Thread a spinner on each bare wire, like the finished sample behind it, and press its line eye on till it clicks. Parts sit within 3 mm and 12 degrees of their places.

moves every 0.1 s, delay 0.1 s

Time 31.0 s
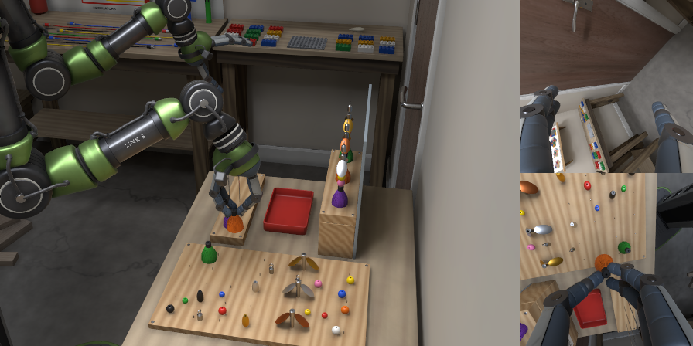C532 R488671498494600502404494526003t500488645i512510647m488506646e398639470 L482650627576556533448583478126t500575645i512426647m488426647e375636580

R501462551
R501465553
R501469555501499500500
R501473557501498500500
R500480558
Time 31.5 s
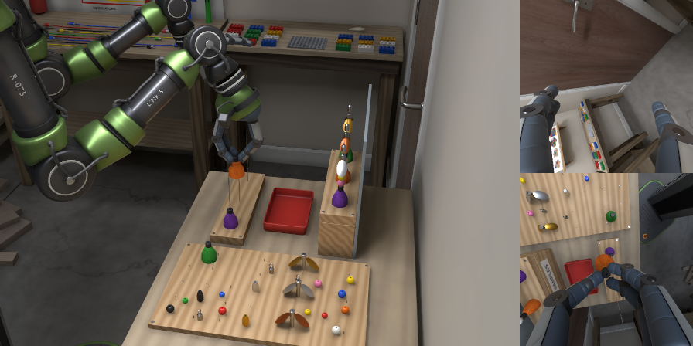C532 R488654521493600501403493524003t500488645i512510647m488506646e412637480 L482650627576556533448583478126t500575645i512426647m488426647e375636580

R501489557
R500501549
R500513535
R499518520
R499516508
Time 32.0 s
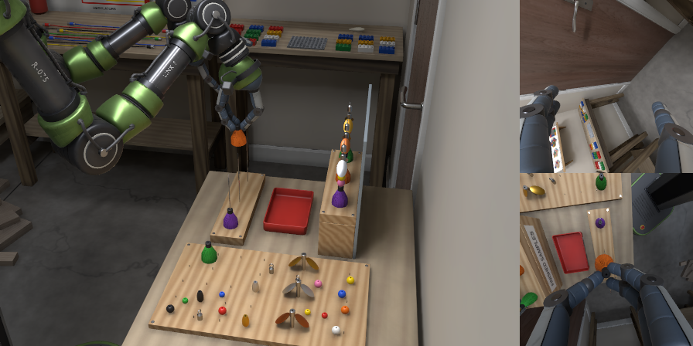C532 R489652546493600501403493523003t500488645i512510647m488506646e420633494 L482651627576556533448583478126t500575645i512426647m488426647e374636580

R500510501
R500505499
R500503499
R499501499
hold
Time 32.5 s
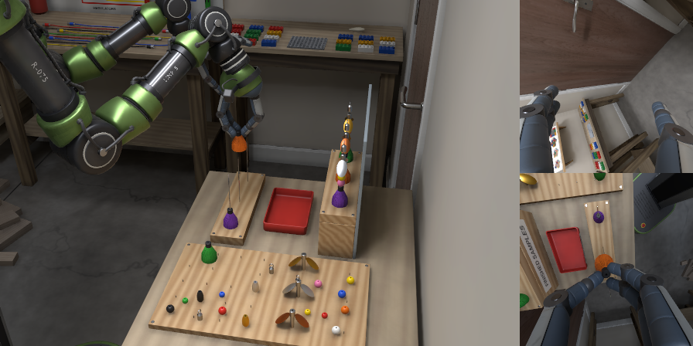C532 R489656547493600502403493523003t500488645i512510647m488506646e420633493 L482650627576556533448583478126t500575645i512426647m488426647e374636580

hold
hold
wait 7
R498501499
R496502499
R496503499
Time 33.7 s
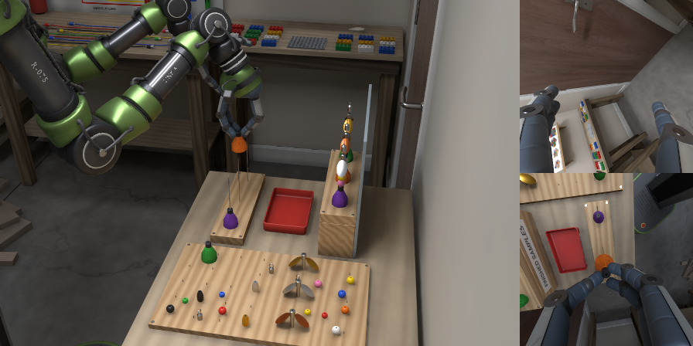C532 R489656547493600502403493523003t500488645i512510647m488506646e420633493 L482650627576556533448583478126t500575645i512426647m488426647e374636580

R497503499
R499503500
R499504500
R500504500
R499504499
